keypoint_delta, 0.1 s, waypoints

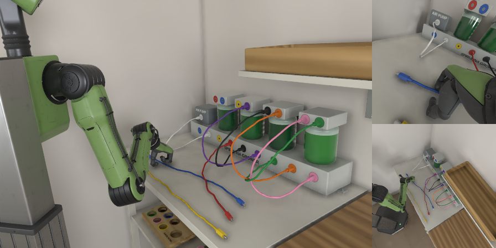R -143 511 1133, -17 97 16, 79 4 61, 14, tips 17 26 107, 17 68 108, 7 44 74, -10 40 66. Base. Camera 508, -2 28 96, 100 6 0

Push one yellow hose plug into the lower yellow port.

R498484498504500503497499498t500500500i500500500m500500500r500500500
